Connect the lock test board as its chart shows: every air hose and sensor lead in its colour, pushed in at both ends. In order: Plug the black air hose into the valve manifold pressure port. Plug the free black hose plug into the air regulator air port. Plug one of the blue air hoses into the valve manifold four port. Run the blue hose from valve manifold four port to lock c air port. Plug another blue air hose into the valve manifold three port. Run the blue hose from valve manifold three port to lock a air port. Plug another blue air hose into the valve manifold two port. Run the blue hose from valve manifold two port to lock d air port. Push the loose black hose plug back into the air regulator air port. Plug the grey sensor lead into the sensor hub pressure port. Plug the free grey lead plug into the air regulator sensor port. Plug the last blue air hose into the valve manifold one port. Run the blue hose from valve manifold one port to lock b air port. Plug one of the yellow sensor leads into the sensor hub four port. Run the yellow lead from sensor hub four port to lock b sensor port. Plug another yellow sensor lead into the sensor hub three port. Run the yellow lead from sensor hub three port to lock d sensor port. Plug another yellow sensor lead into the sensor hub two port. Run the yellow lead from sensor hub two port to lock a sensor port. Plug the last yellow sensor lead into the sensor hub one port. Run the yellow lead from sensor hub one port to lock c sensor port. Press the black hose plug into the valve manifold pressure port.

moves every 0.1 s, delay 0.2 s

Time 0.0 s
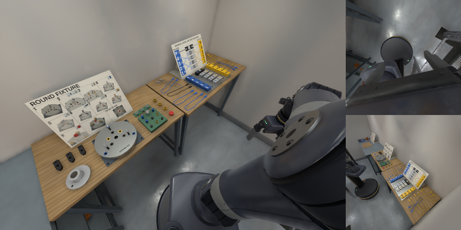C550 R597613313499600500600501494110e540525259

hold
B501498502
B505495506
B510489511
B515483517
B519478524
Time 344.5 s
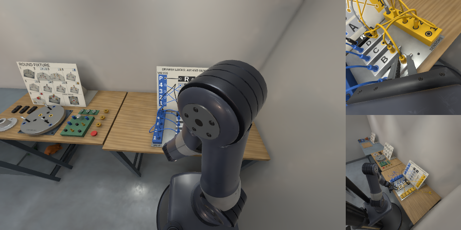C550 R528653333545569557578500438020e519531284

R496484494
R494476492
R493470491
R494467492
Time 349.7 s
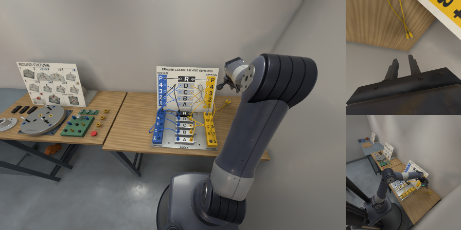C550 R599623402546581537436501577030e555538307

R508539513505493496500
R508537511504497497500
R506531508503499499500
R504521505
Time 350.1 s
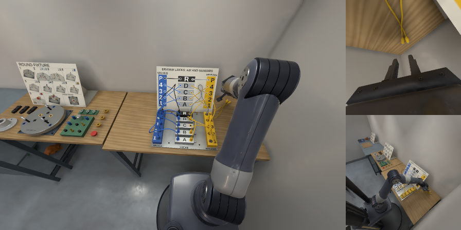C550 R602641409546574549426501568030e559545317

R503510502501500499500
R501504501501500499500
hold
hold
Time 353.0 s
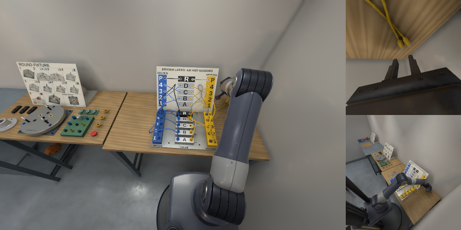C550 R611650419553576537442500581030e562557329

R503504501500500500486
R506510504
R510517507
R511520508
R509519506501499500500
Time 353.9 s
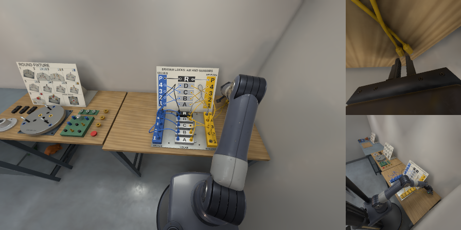C550 R616662423552576538441500581016e566567335

R500500499
hold
hold
R500499499500500500484
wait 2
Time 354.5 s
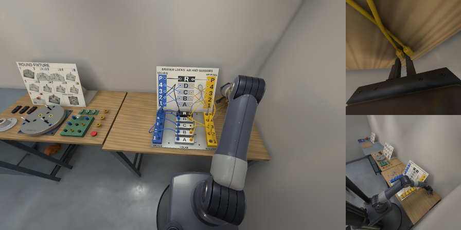C550 R616663423552577538441500581016e566567335

hold
hold
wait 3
R501497496500503500500
R503495493500506500500
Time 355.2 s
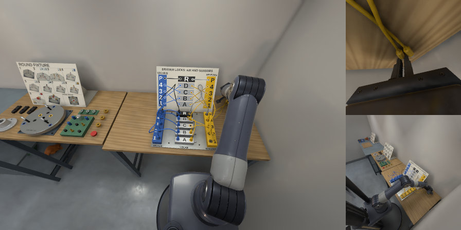C550 R616663423552577538441500581008e566567335

R505496488500510500500
R507498484500513500500
R506500486500511500500
R504501490500507500500
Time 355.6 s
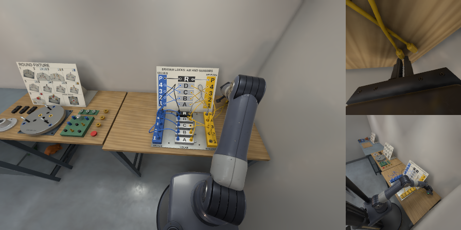C550 R618662418557577530453500588008e566566335

R502502494500504500500
hold
hold
hold
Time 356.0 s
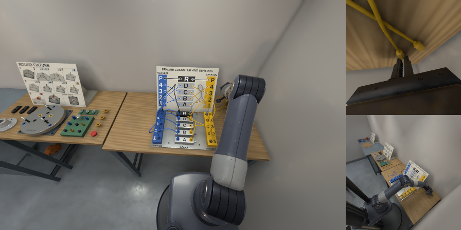C550 R619662416559577526460500592008e566567335

R500499500500500500510
R500499499500500500509
R500499499
hold
R499496499500500500504
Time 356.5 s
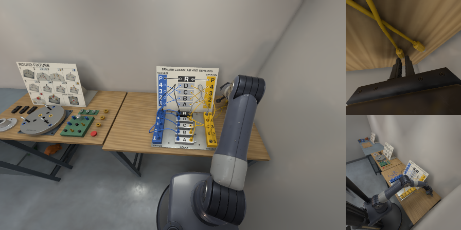C550 R619662416559577526460500592017e566567335

R496491497
R492483495
R488474494
R488473494
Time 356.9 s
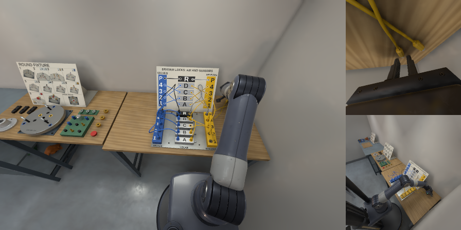C550 R618660415559577526460500591021e564564333

R491480495
R495488497
hold
hold
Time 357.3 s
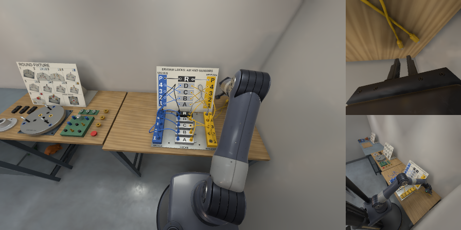C550 R614650413559577526460500591021e562558329

hold
R500499499
R499499499500500500504
R494501497501500499500
R490505496501500498500
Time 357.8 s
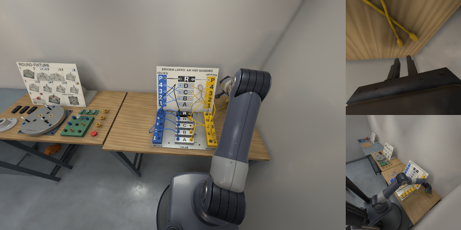C550 R613650413559577526460500591021e561558329

R492510497501501498500
R496516498501501498500
R502518500
R507516502
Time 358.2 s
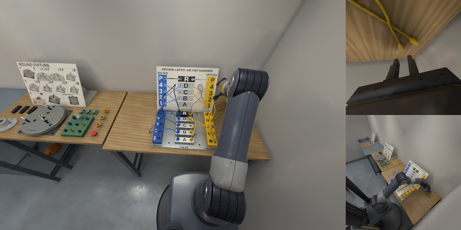C550 R610653412561575526461500592025e560559331

R507515502
R504512501
R502509500
R501505499
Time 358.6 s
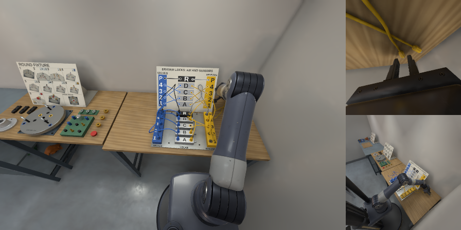C550 R612661413562574526461500592025e561564334

R501502499
hold
R500499499500500500476
hold
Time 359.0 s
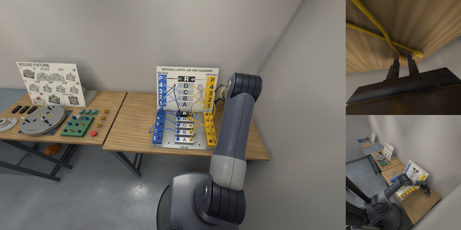C550 R613663413562574526461500592025e562565334

hold
hold
hold
hold
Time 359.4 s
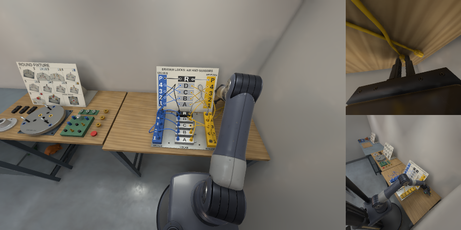C550 R613663413562574526461500592013e562565334

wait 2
R500493499500501501500
R499484497500502502500
R499472494498506504500
R498463490497511508500
R497458488497516511500
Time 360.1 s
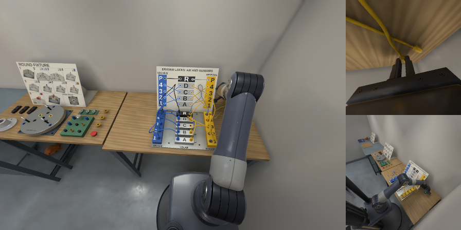C550 R612654412560578521467500594013e561561332

R496455485497519514500
R495454484498521516500
R495453483499521516500
R495451481500523516500
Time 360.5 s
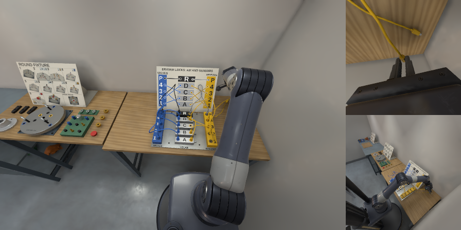C550 R611638407547588505490499600013e562555327

R495450479501524517500
R495451478503524518500
R495451476505525518500
R495451474506525517500
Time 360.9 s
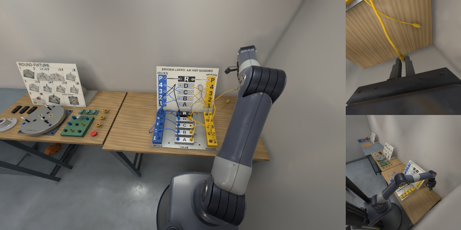C550 R608616398523597495525499597013e566552322

R495451474507525516500
R495452475509524515500
R495453476510524514500
R495457477510522512500
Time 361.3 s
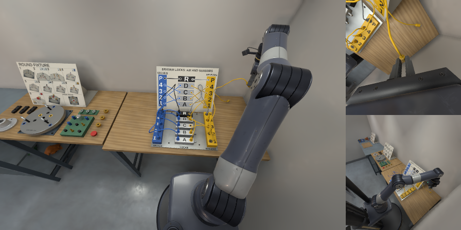C550 R606595388498600502558499582013e569544311

R496459478510520511500
R496464480510518509500
R496468481510517507500
R496472480509516505500
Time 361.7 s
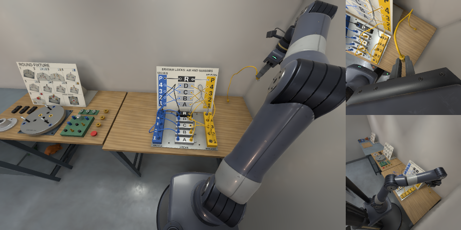C550 R604578379485597519580500560013e567536298

R497476479508514504500
R497479478507513503500
R497481478506513503500
R496481477507513503500
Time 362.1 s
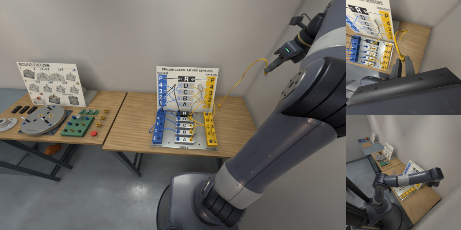C550 R603567370485593535591500541013e561529284

R496480477507513502500
R497480477507513501500
R497481478507513501500
R497481477507514501500
